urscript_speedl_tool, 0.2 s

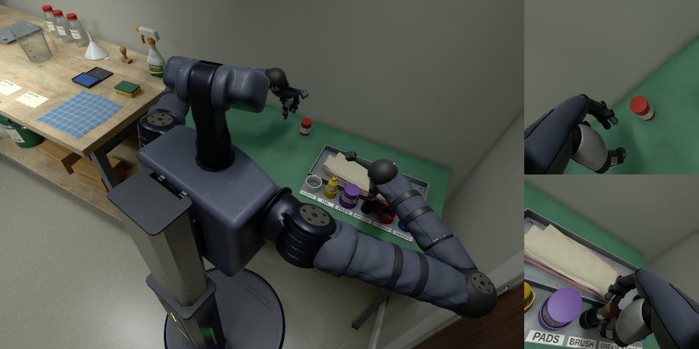R 387 775 607, 0 100 1, 69 0 73, 32, tips 15 23 124, 24 70 125, 7 71 125, -10 40 66, -22 39 59. L 131 753 982, 0 100 0, -55 0 -84, 37, tips 15 -21 124, 23 -73 126, 6 -73 126, -10 -40 66, -21 -39 59. Base. Camera 867, 3 75 66, 100 -3 0

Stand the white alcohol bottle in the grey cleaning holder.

speedl(in_tool([0.002, 0.010, -0.139, 0.00, 0.00, 0.00]), a=5) # right
rq_move(169) # right
set_thumb([0.000, 0.000, 0.000]) # right
set_index([0.000, 0.000, 0.000]) # right
set_middle([0.000, 0.000, 0.000]) # right
set_ring([0.000, 0.000, 0.000]) # right
set_little([0.000, 0.000, 0.000]) # right
speedl(in_tool([-0.201, -0.038, -0.021, 0.00, -0.01, -0.18]), a=5) # left
rq_move(148) # left
set_thumb([0.000, 0.000, 0.000]) # left
set_index([0.000, 0.000, 0.000]) # left
set_middle([0.000, 0.000, 0.000]) # left
set_ring([0.000, 0.000, 0.000]) # left
set_little([0.000, 0.000, 0.000]) # left
set_base([0.000, 0.000, 0.00])
